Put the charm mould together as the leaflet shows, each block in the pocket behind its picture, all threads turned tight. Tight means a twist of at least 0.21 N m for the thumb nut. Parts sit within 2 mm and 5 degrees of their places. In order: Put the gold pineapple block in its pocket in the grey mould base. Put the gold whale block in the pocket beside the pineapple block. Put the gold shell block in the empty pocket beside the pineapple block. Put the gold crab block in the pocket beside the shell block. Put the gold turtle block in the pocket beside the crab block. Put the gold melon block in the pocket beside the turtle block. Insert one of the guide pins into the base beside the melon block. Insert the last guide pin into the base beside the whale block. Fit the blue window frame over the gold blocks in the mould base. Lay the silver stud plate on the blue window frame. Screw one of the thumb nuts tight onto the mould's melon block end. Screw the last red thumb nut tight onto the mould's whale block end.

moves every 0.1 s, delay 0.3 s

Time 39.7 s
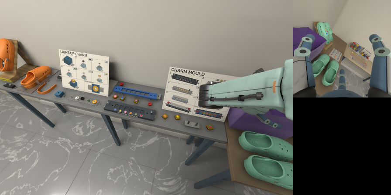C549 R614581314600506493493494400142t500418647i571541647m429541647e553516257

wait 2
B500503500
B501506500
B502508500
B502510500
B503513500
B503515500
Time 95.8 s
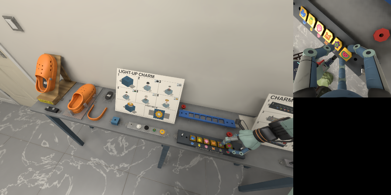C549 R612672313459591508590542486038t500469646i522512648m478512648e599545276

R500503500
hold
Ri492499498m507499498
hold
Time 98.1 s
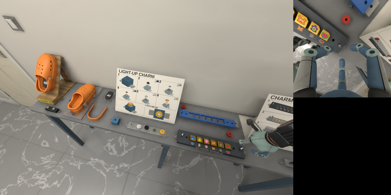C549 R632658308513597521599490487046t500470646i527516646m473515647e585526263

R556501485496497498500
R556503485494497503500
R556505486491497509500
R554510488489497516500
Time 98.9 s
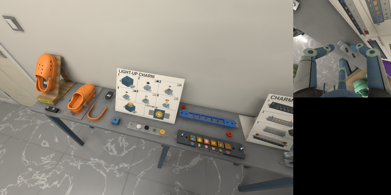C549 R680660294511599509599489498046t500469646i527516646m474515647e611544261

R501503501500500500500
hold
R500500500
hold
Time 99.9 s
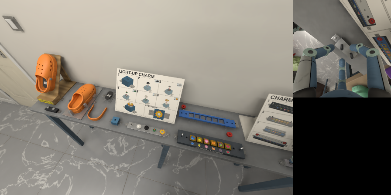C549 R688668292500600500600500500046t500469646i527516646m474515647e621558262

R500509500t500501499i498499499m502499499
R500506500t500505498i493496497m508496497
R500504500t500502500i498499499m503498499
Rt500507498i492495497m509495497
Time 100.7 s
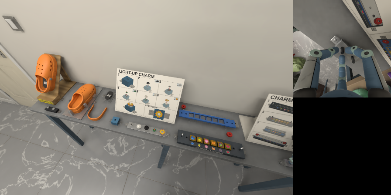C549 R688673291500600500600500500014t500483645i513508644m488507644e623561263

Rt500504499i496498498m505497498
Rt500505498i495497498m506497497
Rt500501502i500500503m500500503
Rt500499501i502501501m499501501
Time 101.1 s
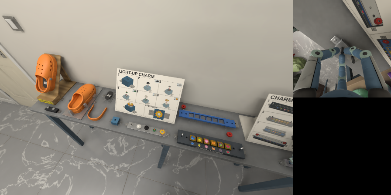C549 R688673291500600500600500500011t500485645i511507644m490506645e623561263

Rt500503499i496498498m504498498
R500500500t500505497i493496495m508496495
Ri495497496m505497496
Rt500505498i494496497m506496497
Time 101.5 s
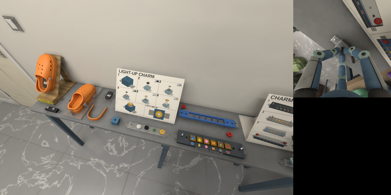C549 R688673291500600500600500500009t500486646i511507645m491505646e623561263

Rt500505498
hold
Rt500506498i493496497
Rt500506497m507496496
Ri493496496
R500498500t500506497i492495496
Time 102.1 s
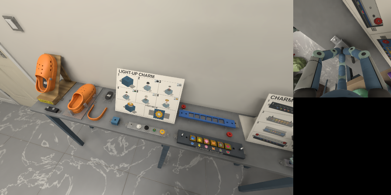C549 R688673291500600500600500500006t500487645i510506644m493504644e623561263

R500494500i492495495
R500489500m508495495
R500485500t500507497
R500477500
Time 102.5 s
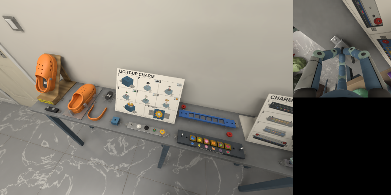C549 R688672291500600500600500500005t500488645i509506645m493504645e622561263

R500469500t500507496i492494495m509495495
R495457501502495495500
R488449502505487489500t500508496i491494495
R474453505507481483500
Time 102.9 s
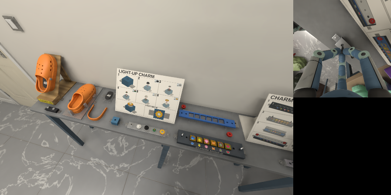C549 R688666291500600500600500500005t500488645i509506645m493504645e621557262

R460463509509476478500
R449474513505473482500
R445484513498471490500
R445493515495469495500
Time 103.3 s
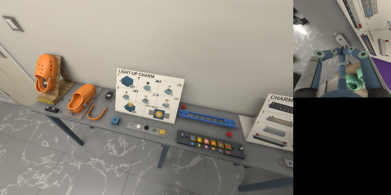C549 R683646293515599508597484517005t500488645i509505645m493504645e606538258

R445499516494469497500
R444504516493469498500
R445509515493468497500
R448518515492468499500
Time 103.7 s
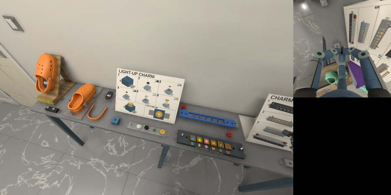C549 R660637300528594520575466556005t500488645i509505645m493504645e585522253

R452528514490470503500
R463538512486473508500
R475547510482476513500
R486545507484481511500
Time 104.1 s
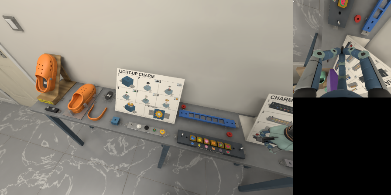C549 R635642307522595521538472588005t500488645i509505645m493504645e576519255

R494536503491487507500
R498521500497494503500
R499508499
R500501499500500500500
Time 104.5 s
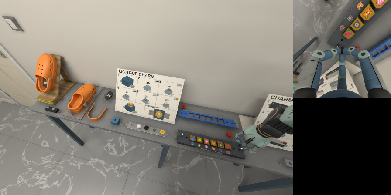C549 R622661310503600503505497600005t500488645i509505645m493504645e584530269

hold
hold
R500501500
R500502500498500501500
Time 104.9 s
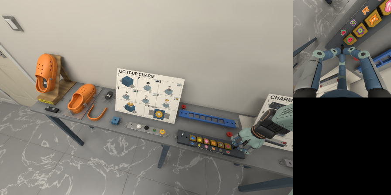C549 R622666311500600500499500600005t500488645i509505645m493504645e587534273

R501503500
R501504500
R500504500
R499504500
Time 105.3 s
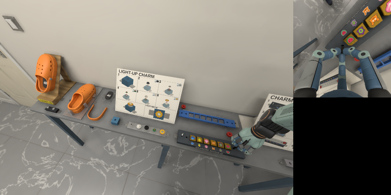C549 R622667310499600498499502600005t500488645i509505645m493504645e587535273

R500504500
R500504500
R500504500
R500505500
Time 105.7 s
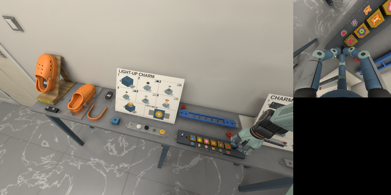C549 R622669310499600498499502600005t500488645i509505645m493504645e588536274

R500505500
R500506500
R500506500
R500505500
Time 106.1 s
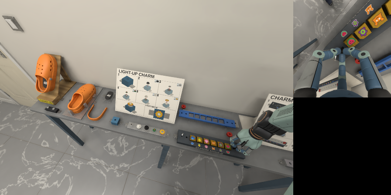C549 R622671310499600498499502600005t500488645i509505645m493504645e589537275

hold
hold
Rt500506497i492493495m508494495
Rt500503499i496497498m504497498
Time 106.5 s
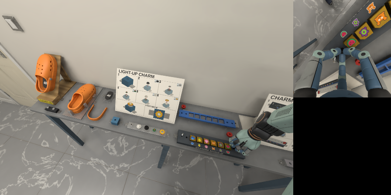C549 R622673311499600498499502600005t500488645i509506645m493504645e589538276

Rt500499500i501500500m499500500
Rt500497500i502501500m498501500
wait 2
Rt500501500
Rt500501500
R500499500
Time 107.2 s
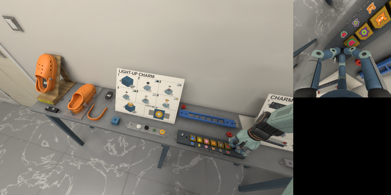C549 R622673311499600498499502600010t500486645i511507645m491506645e589538276

R500498500
R500496500
R500487500
R500475500m498501500
R510468496504504497500t500498501i502501501m496502501
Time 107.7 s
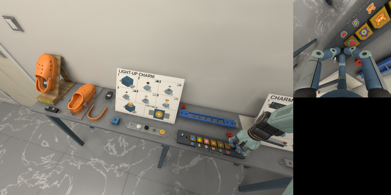C549 R622672311499600498499502600010t500486645i511507645m490506645e589538276

R525467492509510493500
R538475488514515489500t500498501i503501501m497502501
R545488486517518485500t500498501m498501501
R550496484515520487500
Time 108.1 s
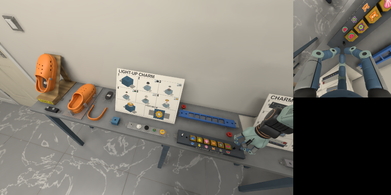C549 R625661309503600503504497600012t500485646i512508645m488507646e586532270

R554499484510522494500
R554500485506523499500
R554501485504524501500
R552501485504524501500
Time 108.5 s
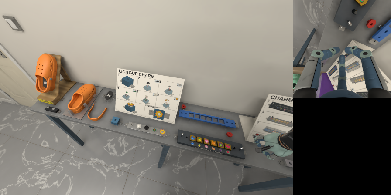C549 R646656303523595520529473592017t500483647i514508646m486508647e587527261

R552501485505523501500
R553502486503522505500
R554504487499522511500
R551509488494520515500
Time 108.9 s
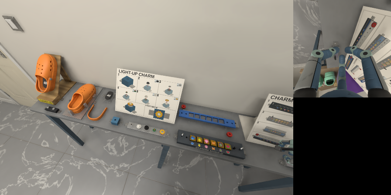C549 R670656296528594518560468573017t500483647i514508646m486508647e598532259

R546515489492516518500
R537518491493513517500
R523521494495510511500
R510519498498505504500
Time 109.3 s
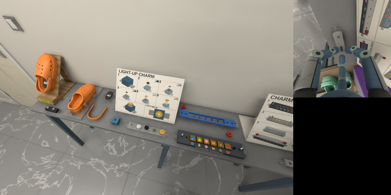C549 R692659290514599507584484552017t500483647i514508646m486508647e614545259

R503510500
R500502501
R500500501500500500500
hold
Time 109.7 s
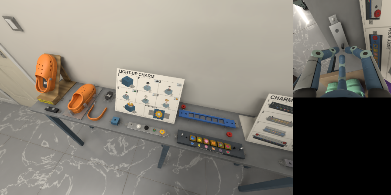C549 R700667287500600500591500541017t500483647i514508646m486508647e627566259

R500500500
R500502500
R500507501
R500511501
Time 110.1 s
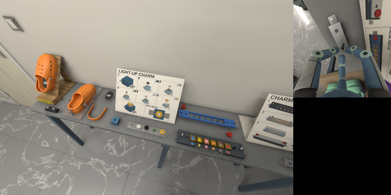C549 R700667288500600500591500541017t500483647i514508646m486508647e627567259

R500511501
R500508501
R500506500
R500504500
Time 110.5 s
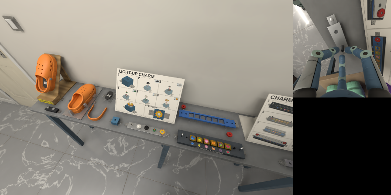C549 R700671288500600500591500541017t500483647i514508646m486508647e628568260

hold
hold
Rt500504500i498499501m503498500
Rt500505500i497498501m504498500
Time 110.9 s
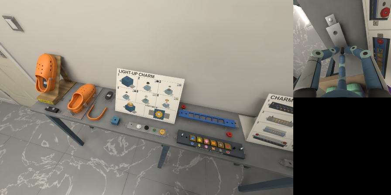C549 R700673288500600500591500541017t500483647i514508646m486508647e628570260

Rt500505500i496498500m504497500
Rt500505500i495497500m505497500
Rt500505500i495497500m505497500
Rt500502499i498499499m502499499
Rt500505496i493496495m507496495
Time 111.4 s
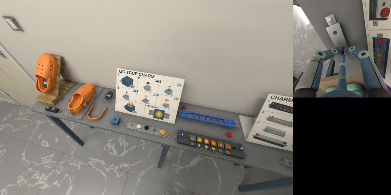C549 R700673288500600500591500541008t500488647i511506647m490506647e629570260

Rt500509494i488493491m512493491
Rt500511494i486492491m514492491
R500497500m513493492
R500494500
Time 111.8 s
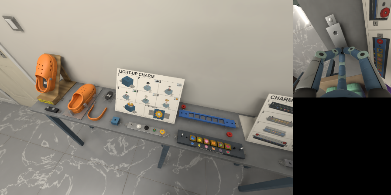C549 R700673288500600500591500541006t500490646i510506647m491505647e628570260

R500489500
R500485500
R499476500500500499500
R498466500501500499500
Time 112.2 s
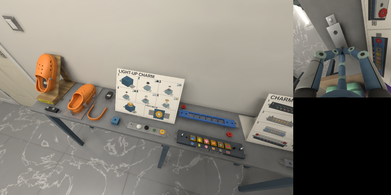C549 R700671288500600500591500541005t500490646i510506646m491505646e628569260

R486466503504498493500
R472470507507497485500
R459474509509496482500
R449482511509495484500
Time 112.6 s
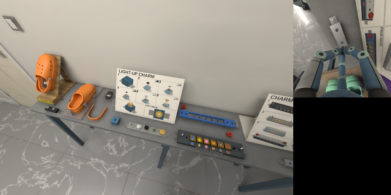C549 R699659288503600502591497542005t500490646i510506646m491505646e625562259

R442490513507494488500
R440495515503493494500
R441499515501493500500
R442501516500492502500
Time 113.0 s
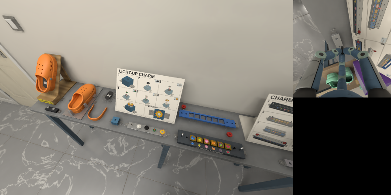C549 R681650294527595515583469545005t500490646i510506646m491505646e606537257

R441501516499492503500
R440500516500491503500
R441500516500491503500
R441500516500492503500
